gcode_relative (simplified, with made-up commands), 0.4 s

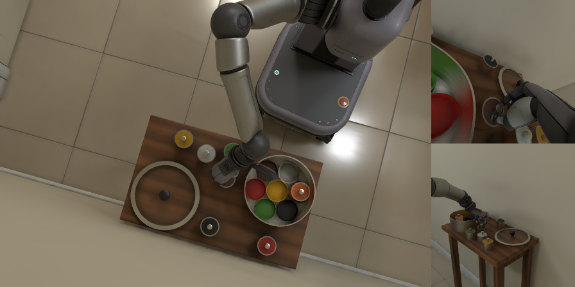R 571 -164 54, 4 6 -100, 82 -57 0, 4, tips 13 27 104, 13 49 106, 5 37 62, -8 34 55. Base. Camera 631 -168 1388, -10 -4 -99, -41 91 0

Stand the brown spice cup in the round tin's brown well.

G91 G1 X-13.9 Y3.4 Z48.2 A-0.2 B0.0 C2.8 S0.0
M100 (thumb) 0.9 5.6 -1.7
M100 (index) 1.2 -4.7 -1.5
M100 (middle) 0.4 0.1 -3.4
M100 (ring) 0.0 0.0 -2.8
